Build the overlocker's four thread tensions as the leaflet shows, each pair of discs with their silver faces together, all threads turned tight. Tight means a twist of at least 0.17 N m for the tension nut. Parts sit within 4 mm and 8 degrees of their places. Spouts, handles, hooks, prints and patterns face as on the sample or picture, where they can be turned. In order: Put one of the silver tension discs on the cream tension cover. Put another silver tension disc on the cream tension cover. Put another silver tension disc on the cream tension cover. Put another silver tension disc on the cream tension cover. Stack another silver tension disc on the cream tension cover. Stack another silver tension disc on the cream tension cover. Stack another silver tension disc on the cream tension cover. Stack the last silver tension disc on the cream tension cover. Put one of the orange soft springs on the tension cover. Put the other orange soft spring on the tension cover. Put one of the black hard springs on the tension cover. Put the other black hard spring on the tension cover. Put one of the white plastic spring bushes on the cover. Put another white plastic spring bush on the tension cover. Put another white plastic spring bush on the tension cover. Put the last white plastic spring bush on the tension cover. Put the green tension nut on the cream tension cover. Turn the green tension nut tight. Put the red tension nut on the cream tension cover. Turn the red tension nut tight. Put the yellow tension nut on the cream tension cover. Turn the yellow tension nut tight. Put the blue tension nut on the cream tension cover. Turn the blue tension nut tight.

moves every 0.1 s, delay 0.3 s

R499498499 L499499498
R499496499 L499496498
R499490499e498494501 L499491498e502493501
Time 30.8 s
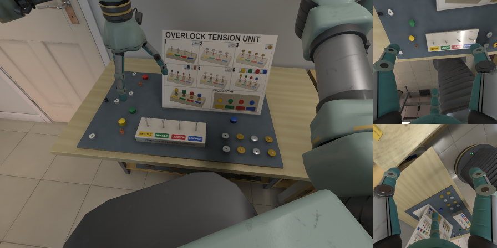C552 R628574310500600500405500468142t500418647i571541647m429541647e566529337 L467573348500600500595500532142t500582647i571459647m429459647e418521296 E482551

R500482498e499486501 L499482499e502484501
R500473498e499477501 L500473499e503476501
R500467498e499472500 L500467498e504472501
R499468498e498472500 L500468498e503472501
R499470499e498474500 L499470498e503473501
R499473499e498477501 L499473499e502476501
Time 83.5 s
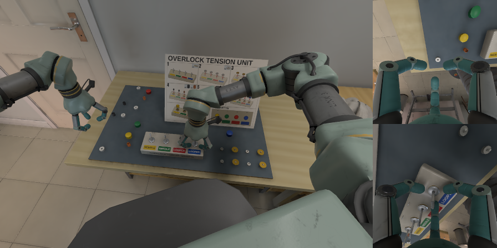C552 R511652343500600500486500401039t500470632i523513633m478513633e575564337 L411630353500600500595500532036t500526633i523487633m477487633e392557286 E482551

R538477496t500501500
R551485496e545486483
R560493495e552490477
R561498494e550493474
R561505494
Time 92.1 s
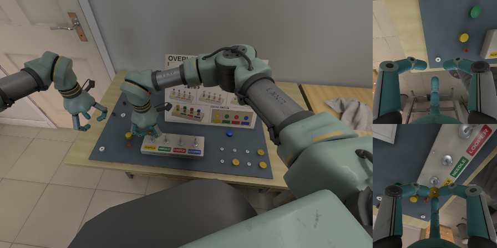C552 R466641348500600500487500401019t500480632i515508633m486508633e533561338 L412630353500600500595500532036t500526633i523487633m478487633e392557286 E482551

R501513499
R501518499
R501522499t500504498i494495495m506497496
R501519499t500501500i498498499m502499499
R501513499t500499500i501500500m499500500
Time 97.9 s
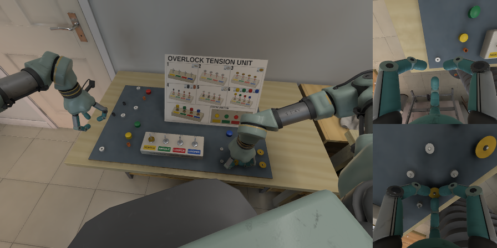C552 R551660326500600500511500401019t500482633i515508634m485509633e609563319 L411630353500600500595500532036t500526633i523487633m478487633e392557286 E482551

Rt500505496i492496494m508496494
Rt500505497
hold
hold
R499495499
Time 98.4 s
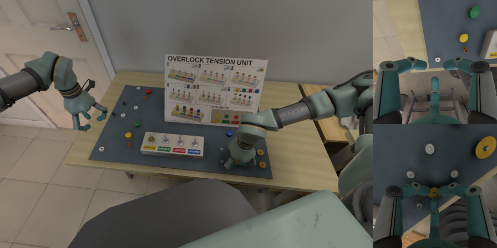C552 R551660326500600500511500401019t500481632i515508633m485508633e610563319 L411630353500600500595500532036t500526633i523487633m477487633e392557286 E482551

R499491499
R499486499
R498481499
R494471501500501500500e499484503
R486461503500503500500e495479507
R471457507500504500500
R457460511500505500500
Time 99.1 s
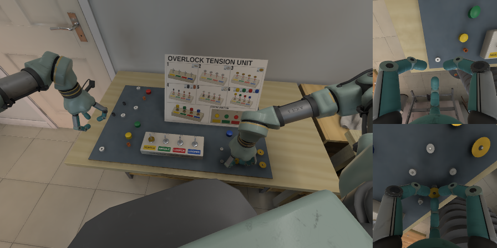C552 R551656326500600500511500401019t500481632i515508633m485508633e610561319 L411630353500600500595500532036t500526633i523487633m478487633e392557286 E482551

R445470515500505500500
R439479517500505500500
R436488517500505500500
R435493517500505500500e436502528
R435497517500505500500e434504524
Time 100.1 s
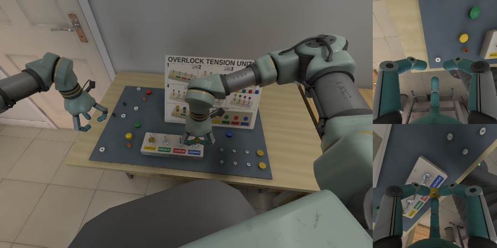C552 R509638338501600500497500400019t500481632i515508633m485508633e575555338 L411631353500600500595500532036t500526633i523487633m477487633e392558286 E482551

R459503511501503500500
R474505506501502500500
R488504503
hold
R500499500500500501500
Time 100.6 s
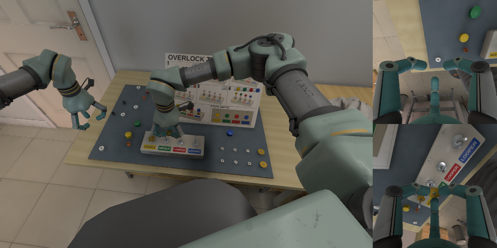C552 R484638345501600500490500400019t500481632i515508633m485508633e550556340 L412629353500600500595500532036t500526633i523487633m477487633e392556286 E482551

hold
R501499499
hold
hold
R502499499
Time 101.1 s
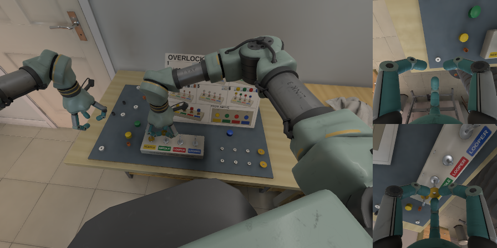C552 R480639346500600500489500401019t500481632i515508633m485508633e547557340 L412629353500600500595500532036t500526633i523487633m477487633e392556286 E482551

hold
R502499499
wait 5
R501500499
R501501498
R501503498
R501504499t500505498i491495494
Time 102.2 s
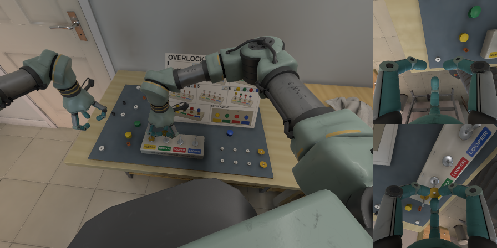C552 R481639346500600500489500401019t500481632i515508633m485508633e547557340 L412629353500600500595500532036t500526633i523487633m477487633e392556286 E482551

R501505499
R501506499
R501509499
R501512499
R501518499
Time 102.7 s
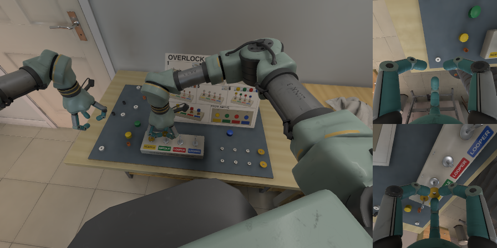C552 R481641346500600500489500401019t500481633i515508633m485508633e547558340 L412629353500600500595500532036t500526633i523487633m477487633e392556286 E482551

R500522499t500504498i493496495m506497496
R501520499t500501499i498499499m502499499
R501513499t500499500i501501500m499500500
R501506499t500498500i502501500m498501500
Rt500496500i504502500m496502500
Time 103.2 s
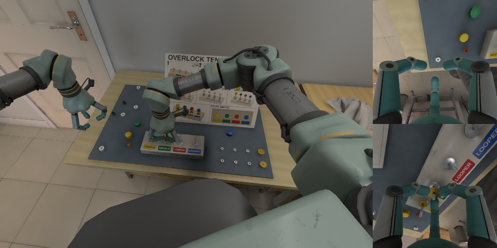C552 R481648346500600500489500401019t500481633i515508633m485508633e546563339 L412629353500600500595500532036t500526633i523487633m477487633e392556286 E482551

Rt500493500i508505500m493505500
Rt500495499m494504500
Ri504503500
hold
R501495499
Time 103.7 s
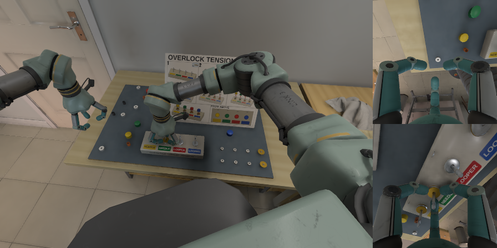C552 R481652346500600500489500401031t500475633i520511633m480511633e546566339 L412629353500600500595500532036t500526633i523487633m477487633e392556286 E482551

R501489499
R501480499
R501470499
R509466497500499500500
R525469493500497500500
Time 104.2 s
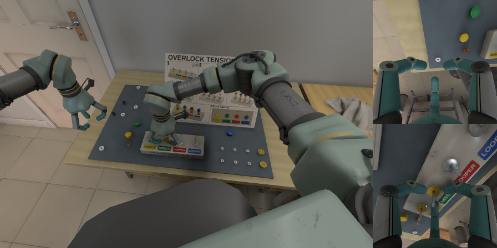C552 R481650346500600500489500401036t500474632i522513633m477513633e546565339 L412629353500600500595500532036t500526633i523487633m477487633e392556286 E482551

R543477489500495500500
R557486486500494500500
R564492484500492500500
R566496483500491500500
R565497483499491499500
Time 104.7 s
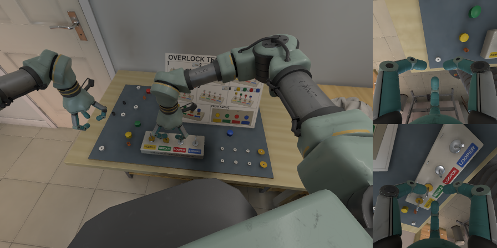C552 R490638344500600501493501400036t500474632i522513633m477513633e555556340 L412629353500600500595500532036t500526633i523487633m477487633e392556286 E482551

R565498483499492499500
R564498483499492499500
R565499483500491500500e558492475
R564499483500491500500
R565499483500491500500
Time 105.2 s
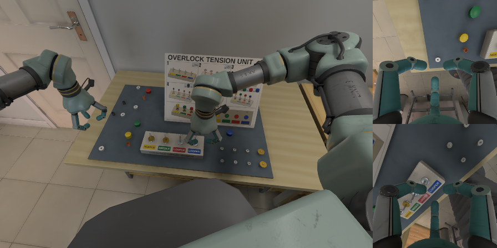C552 R522636336500600500507500400036t500474632i522513633m477513633e587552333 L411629353500600500595500532036t500526633i523487633m477487633e392556286 E482551

R564499483500492499500
R564500483500492499500
R563503483500491499500
R563508483500491500500
R560514484500491500500
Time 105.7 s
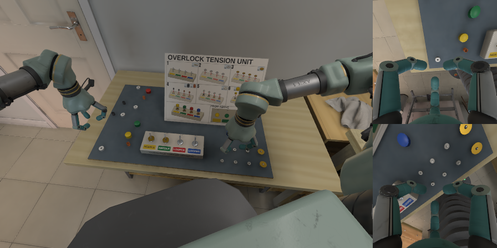C552 R548636330500600500519500402036t500474632i522513633m477513633e609550321 L411629353500600500595500532036t500526633i523487633m477487633e391556286 E482551

R552522486500492500500e530513454
R539525489500494499500e518512469
R523524493500496499500
R510516496500497499500
R502508499
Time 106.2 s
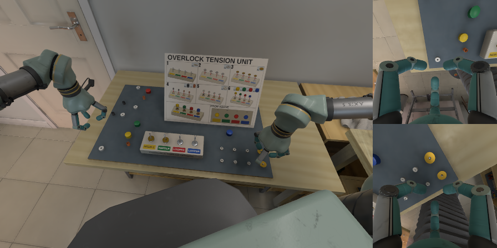C552 R575644324499600500533500406036t500474632i522513633m477513633e631554294 L411628353500600500595500532036t500526633i523487633m477487633e391556286 E482551

hold
R499499499
hold
hold
hold
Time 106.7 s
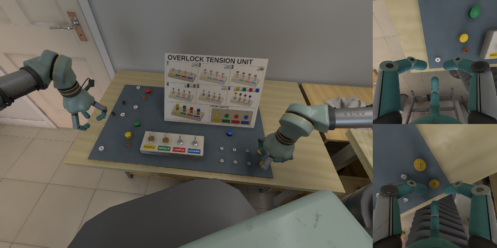C552 R578649323500600500535500406036t500474632i522513633m477513633e632555293 L411629353500600500595500532036t500526633i523487633m477487633e391556286 E482551

hold
R498498499
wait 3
R499504499
R499510499
R499519499
R499524499t500505500i496498500m504498500
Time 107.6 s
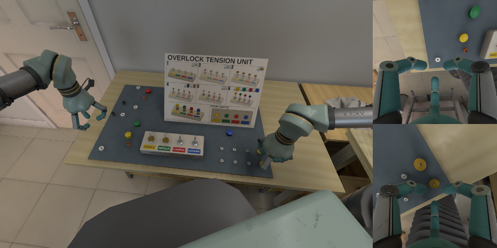C552 R577649323500600500535500406036t500474632i522513633m477513633e632555294 L411629353500600500595500532036t500526633i523487633m477487633e391556286 E482551

R499522498t500506500i495497500
R500515498m504498500
R500506499t500503501i495497500m505497500
Rt500503501i495497500
Rt500503500i495497500m505497500
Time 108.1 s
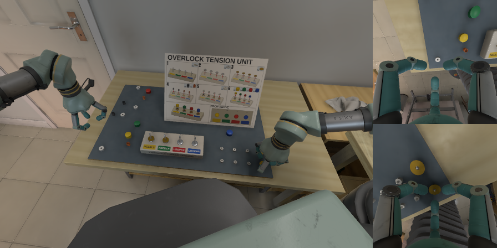C552 R577658323500600500535500406028t500478632i519511633m480511633e629558298 L411629353500600500595500532036t500526633i523487633m477487633e391556286 E482551

Rt500504500i495497500m505497500
Rt500500499i498499499m501499499
Rt500503497i495498496m504498496
Rt500505496i492496494m507496494
Rm508496494
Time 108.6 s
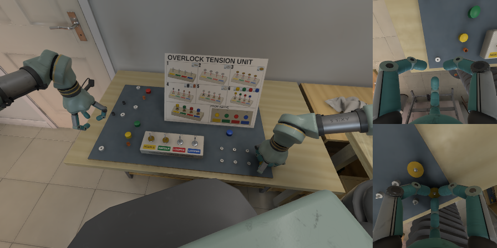C552 R577659323500600500535500406020t500481634i515508634m484509634e629558298 L411629353500600500595500532036t500526633i523487633m477487633e391556286 E482551

Ri491496494
hold
hold
R499495498m507495496
R499491499
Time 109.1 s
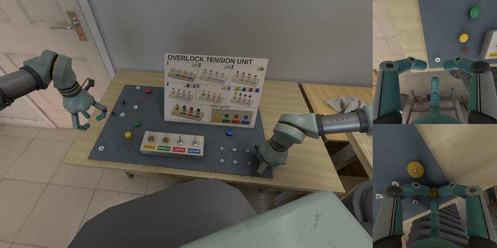C552 R577659323500600500535500406020t500481633i515508633m485509632e629558298 L411629353500600500595500532036t500526633i523487633m477487633e391556286 E482551

R499486499
R498482499500501500500
R494472500500503500500
R486462503500505500500
R471457507500507500500
R458460510500508500500e480489532
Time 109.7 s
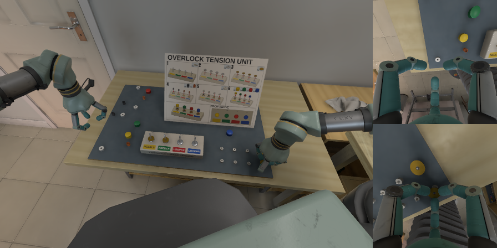C552 R577654323500600500535500406020t500481633i515508633m484509633e630556296 L411629353500600500595500532036t500526633i523487633m477487633e391556286 E482551

R446469513500509500500
R440478515500509500500
R436487516500510500500
R435493516500510500500
R434497516500510500500
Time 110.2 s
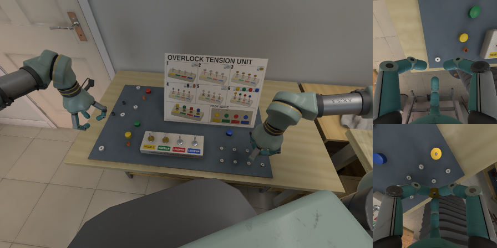C552 R561638327500600500524500403020t500481633i515508633m484509633e621553309 L411629353500600500595500532036t500526633i523487633m477487633e391556286 E482551

R434498515500510500500
R434499515500510500500
R435499516500510500500e438506532
R435500516501509501500e437505527
R436500516501509501500
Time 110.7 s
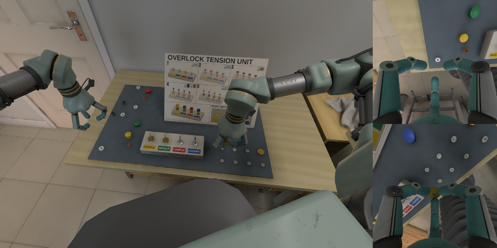C552 R533636335501600500508500400020t500481633i515508633m484509633e596555329 L411629353500600500595500532036t500526633i523487633m477487633e392556286 E482551

R439501515501509501500
R446502513500508500500
R460504509500506500500
R474505506
R487503503501502501500
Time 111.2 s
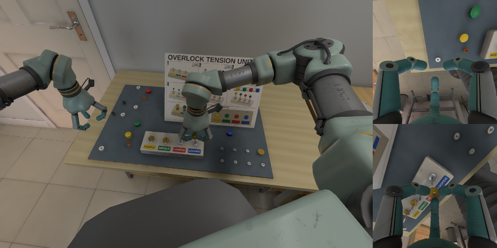C552 R505637342500600500494500400020t500481633i515508633m484509633e570557339 L411629353500600500595500532036t500526633i523487633m477487633e392556286 E482551

hold
hold
hold
hold
hold
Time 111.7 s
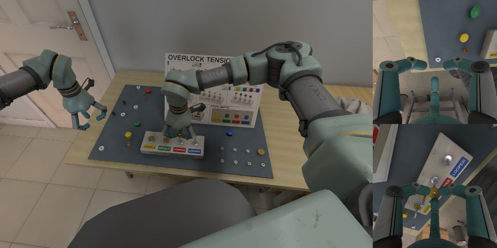C552 R495639345500600500489500401020t500481633i515508633m484509633e563559339 L412629353500600500595500532036t500526633i523487633m477487633e392556286 E482551

hold
R501499499
R502499499
hold
hold
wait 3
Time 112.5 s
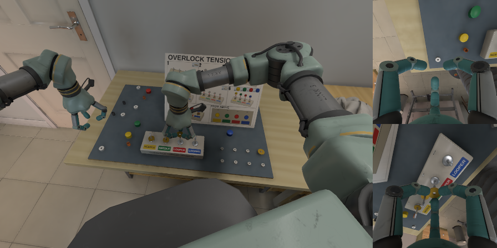C552 R496639345500600500489500401020t500481633i515508633m484509633e563559339 L412629353500600500595500532036t500526633i523487633m477487633e392556286 E482551

hold
R501500499
R501501499
R501503499
R501504499
R500505498
R500506499
R500509499
R501512499i490496493m507495495
